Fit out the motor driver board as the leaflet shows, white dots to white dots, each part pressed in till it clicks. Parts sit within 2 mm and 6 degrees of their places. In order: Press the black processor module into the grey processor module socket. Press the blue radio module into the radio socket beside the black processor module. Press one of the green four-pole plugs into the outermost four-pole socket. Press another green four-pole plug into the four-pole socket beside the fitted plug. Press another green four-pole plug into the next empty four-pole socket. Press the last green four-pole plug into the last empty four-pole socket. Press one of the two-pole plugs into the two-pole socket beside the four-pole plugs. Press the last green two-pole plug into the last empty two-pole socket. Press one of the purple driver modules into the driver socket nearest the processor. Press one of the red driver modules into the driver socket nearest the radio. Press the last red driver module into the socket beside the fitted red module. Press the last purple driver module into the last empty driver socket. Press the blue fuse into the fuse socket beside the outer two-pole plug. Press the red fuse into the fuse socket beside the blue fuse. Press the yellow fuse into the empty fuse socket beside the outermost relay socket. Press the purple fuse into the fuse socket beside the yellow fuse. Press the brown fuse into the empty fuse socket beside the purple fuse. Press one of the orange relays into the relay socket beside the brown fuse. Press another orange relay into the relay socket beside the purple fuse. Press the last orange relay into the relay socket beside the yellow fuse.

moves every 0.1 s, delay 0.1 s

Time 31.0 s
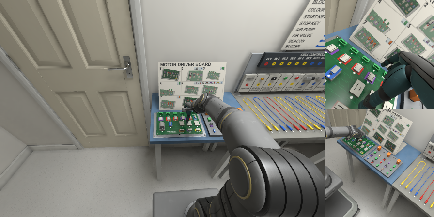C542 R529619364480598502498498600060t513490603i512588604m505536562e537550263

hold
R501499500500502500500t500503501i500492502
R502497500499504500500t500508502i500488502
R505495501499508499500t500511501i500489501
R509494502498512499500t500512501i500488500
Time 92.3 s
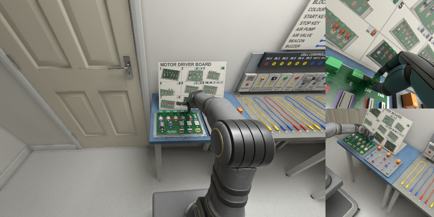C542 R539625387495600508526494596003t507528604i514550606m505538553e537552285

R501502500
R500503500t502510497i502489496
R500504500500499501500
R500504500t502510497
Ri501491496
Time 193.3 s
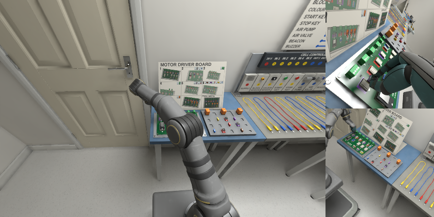C542 R497625377502600500600498503002t514529604i514549605m506538552e515574310

hold
R501500500
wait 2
R501501500
R501502500499501501500
R501505500
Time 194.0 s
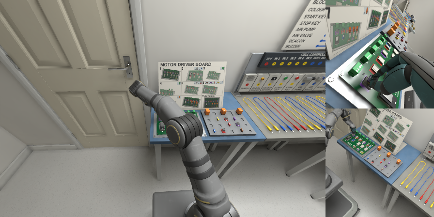C542 R497625375501600500600499503002t514529604i514549605m506538552e516573308

R501506500
R500505500500500500500
hold
hold
hold
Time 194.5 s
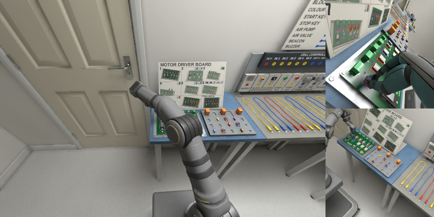C542 R497626375501600499600499503002t514529604i514549605m506538552e516573308

R501505500t503520492i503481492m500499501
R500508501t505532482i506470482m500499502
R500511501t506536478i508466477m500500501
R500512501i508466477
R500512501
Ri508465477m500500499
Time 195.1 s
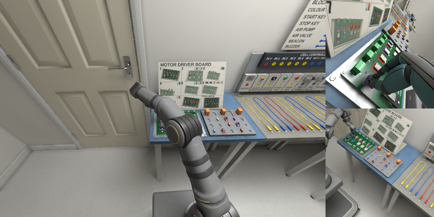C542 R495628372501600500600499502000t514531603i513548605m506538553e514574305

Ri508466477
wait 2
R500505501
R500502501t503527486i506472484
R500501501t501510496i502490496
R501500501t500499500i500501500
Rt500499500i500501500
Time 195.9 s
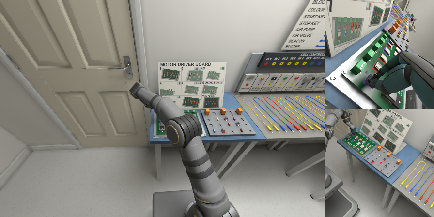C542 R495628372501600500600499502000t514530603i513549605m506538552e514574305

Rt501498500i500501500
Rt501498500i500502500
Rt501497500i500503500
R500500500t500497500i499503500
Rt500497500i500501500m500500502
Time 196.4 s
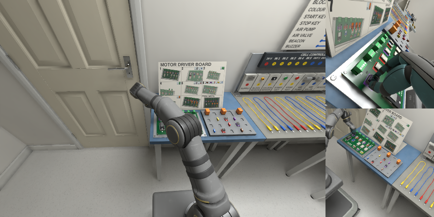C542 R497628375501600499600499503007t514526604i513553605m506538552e516573308

R500497500t499498500i500501500m500499505
R501492500i500501500m500499506
R503483499t499499501m499500504
R507472498t499499501m499500502
R519467495i499501500m500500502
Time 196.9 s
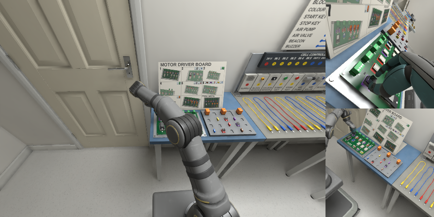C542 R497624375501600499600499503010t513524604i513555605m505537558e516573308

R536468491i500501500m500500502
R552476486
R562483483m500500502
R565489482500500500500
R566493482m500500502
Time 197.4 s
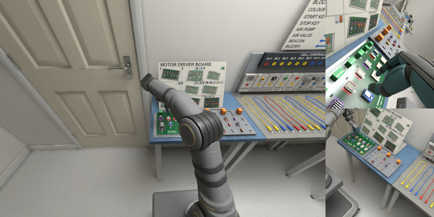C542 R514614371501600500600499503011t513523605i513556605m505536560e524562300

R566496482
R566498482500500500500
R566500482
R566501482
R565503482
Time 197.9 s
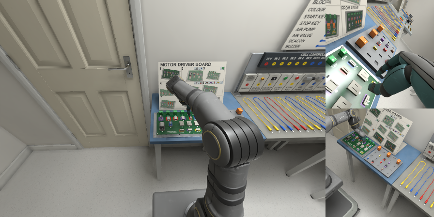C542 R542612363500600500600500503011t513523605i513556605m505536562e534553286

R565505482500500500500
R565507482
R565509482
R560512484
R551517486500499500500
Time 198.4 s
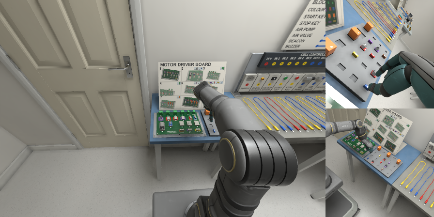C542 R567616352500600500600500503011t513523605i513556605m505536562e536551273

R536519490
R520518494
R508514498
hold
hold
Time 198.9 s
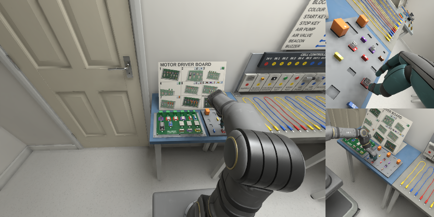C542 R579623349500600500600500504011t513523605i513556605m505536562e538551272

hold
hold
R500505501
R500510501
R500514501
R500514500
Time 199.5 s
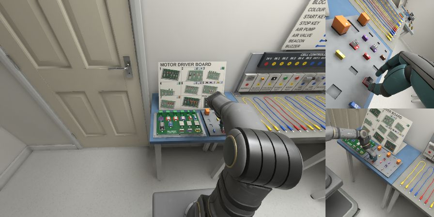C542 R579626349500600500600500504011t513523605i513556605m505536562e539551273

R500512500
R500508500
R501504501
hold
hold
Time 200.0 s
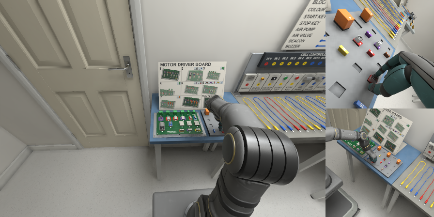C542 R581628353500600500600500504011t513523605i513556605m505536562e541551278

R500500500t500503500i500499500
Rt500505500i500496500
Rt500505500
Rt500505500i500496500
Rt500505500i500496500
Rt500505500i500496500
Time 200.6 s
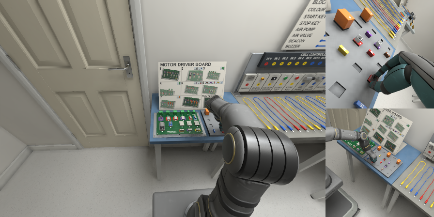C542 R581629353500600500600500504003t513529605i513552605m505536562e541551278

Rt500502499i500499499
Rt500506498i501495498m500500499
Rt501510496i502490497m500500497
Rt501512495i502489496
Ri502489496m500500497
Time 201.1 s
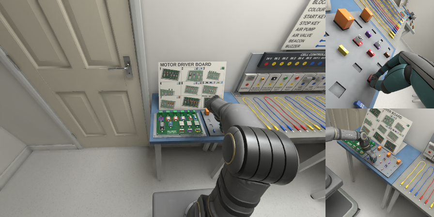C542 R581629353500600500600500504000t513531604i513551605m505537560e541551278

Rt501511496i502488496m500500497
Ri501489496
Rm500500497
hold
hold
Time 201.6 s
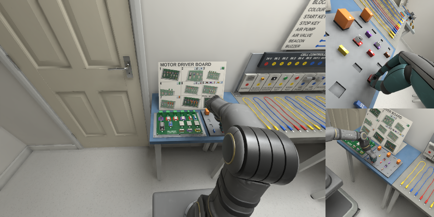C542 R581629353500600500600500504000t513531604i513550605m506537556e541551278

R500495500m500500498
R499489501
R494478503
R486470505m500501498
R470468510
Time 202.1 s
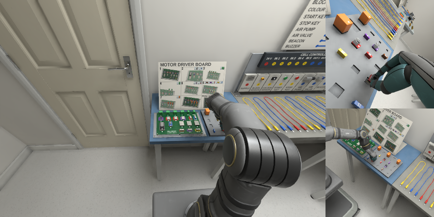C542 R577624349500600500600500504000t513531604i513550605m506537554e538551273

R456472515
R444479519
R439486520
R437492521
R436496521
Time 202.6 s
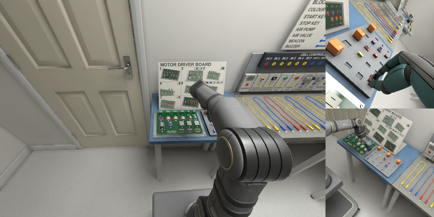C542 R560614359500600500600500504001t513531604i513550605m506538552e538550278

R436499521e491510529
R436501521500500500500
R437504521
R437507521500500500500
R437510520
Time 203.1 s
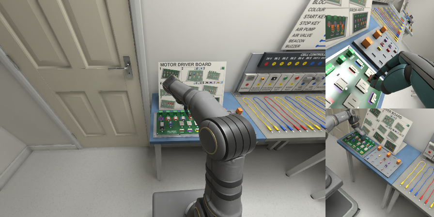C542 R533614368501600500600499504001t513531604i513550605m506538552e533555290

R439513519
R446516517500500500500
R456518515
R472518510
R486516505
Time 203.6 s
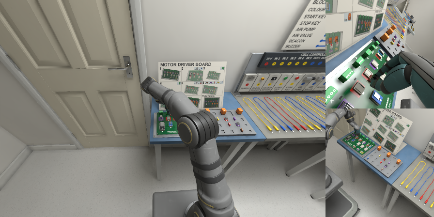C542 R510620375501600499600499504001t513531604i513550605m506538552e523565303

R496511501
hold
R501501500
hold
hold
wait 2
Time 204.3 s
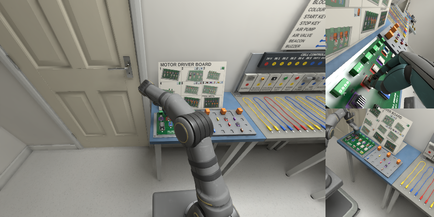C542 R508624376501600500600499504001t513531604i513550605m506538552e521568305

hold
hold
R501501500499502499500
R501502500499504499500
R501505500499504499500
R501506500
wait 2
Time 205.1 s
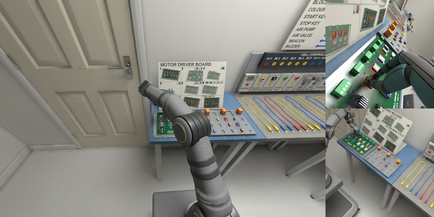C542 R508625376502600499600498500001t513531604i513550605m506538552e521569307

hold
R501504500t502515495i503485495m500500501
R500507500t503527488i505474487
R500510500t506536478i508465477
R500512500t506536477i507465476
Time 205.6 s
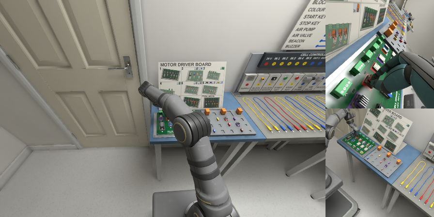C542 R506627372502600499600498500000t513532604i514550605m506538553e519570303

hold
Rt506535478
R501507501m500500499
hold
hold
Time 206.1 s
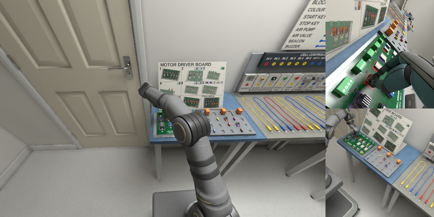C542 R506629372502600499600498500000t513532604i514550605m506538553e518571304

R501504501
R501501501t505528485i506472484
R501500501t501510496i501489496
R501500500t500499500i500501500
R500500500t500499500
Rt500499500i500502500
Rt500499500i500502500
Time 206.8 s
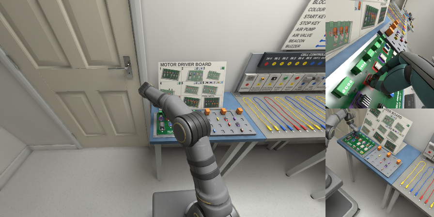C542 R508627376502600499600498500002t512530604i513552605m506538552e520569307

Rt500494500i500504500m500500502
Rt501492500i500505500m500499505
Rt501494500m500498506
R501496500i499501500m500499506
R501492500i500498500m500500505
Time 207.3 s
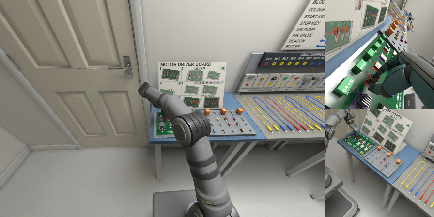C542 R507627375502600499600498500011t513523604i513557605m506536557e520569307

R503482500i500498500m500500502
R506471500m500500502
R517465500
R534465500
R551472499500499500500
